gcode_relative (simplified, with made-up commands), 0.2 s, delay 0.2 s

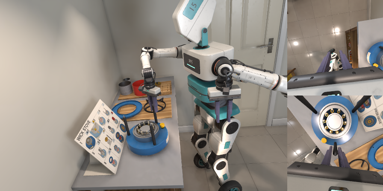R 446 27 173, 0 0 -100, 45 -89 0, 24. L 221 420 257, 0 0 -100, 92 -39 0, 37. Base. Camera 700 1055 829, -17 -87 -45, -94 28 -18

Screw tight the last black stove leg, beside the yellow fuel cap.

T1 G91 G1 X0.2 Y-0.4 Z0.0 A-0.3 B-0.3 C9.6 S7.8
